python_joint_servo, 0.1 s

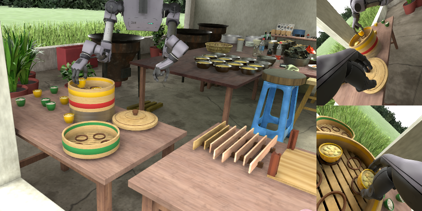R joints 11 8 102 -11 -80 30, 520 -364 211, 0 0 -100, 86 -50 0, 53, tips 15 13 124, 24 81 125, 5 81 125, -12 43 56, -28 40 51. L joints 36 -5 82 36 -111 -72, 555 130 252, -1 0 -100, 0 100 0, 32, tips 15 -23 125, 23 -70 125, 5 -70 125, -11 -40 66, -27 -38 59. Torso joints 527. Base. Camera 2245 24 711, -94 5 -35, 4 100 5
right.servo_j([0.184, 0.134, 1.774, -0.186, -1.401, 0.518])
right.gripper.move(0.053)
right.move_thumb(0.015, 0.013, 0.124)
right.move_index(0.024, 0.081, 0.125)
right.move_middle(0.005, 0.081, 0.125)
right.move_ring(-0.012, 0.043, 0.056)
right.move_little(-0.028, 0.040, 0.051)
left.servo_j([0.622, -0.088, 1.423, 0.620, -1.941, -1.256])
left.gripper.move(0.032)
left.move_thumb(0.015, -0.023, 0.125)
left.move_index(0.023, -0.070, 0.125)
left.move_middle(0.005, -0.070, 0.125)
left.move_ring(-0.011, -0.040, 0.066)
left.move_little(-0.027, -0.038, 0.059)
torso.move(0.527)
base.move(0.000, 0.000, 0.000)

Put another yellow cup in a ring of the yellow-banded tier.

right.servo_j([0.166, 0.131, 1.736, -0.191, -1.339, 0.530])
right.gripper.move(0.038)
right.move_thumb(0.016, 0.031, 0.122)
right.move_index(0.023, 0.071, 0.124)
right.move_middle(0.005, 0.072, 0.124)
left.servo_j([0.622, -0.088, 1.422, 0.620, -1.940, -1.256])
left.move_thumb(0.015, -0.024, 0.125)
left.move_index(0.023, -0.071, 0.126)
